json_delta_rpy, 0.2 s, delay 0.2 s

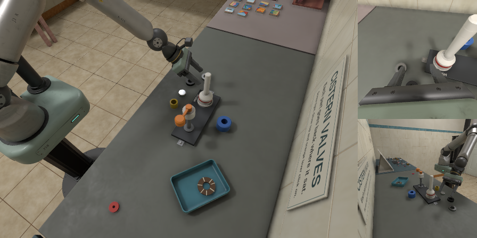R 471 516 72, 66 24 -71, 34 -94 0, 66. Camera 712 -33 646, -30 46 -83, 87 49 -4

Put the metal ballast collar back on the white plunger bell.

{"arm": {"position": {"x": -1.7, "y": 18.3, "z": -7.3}}}
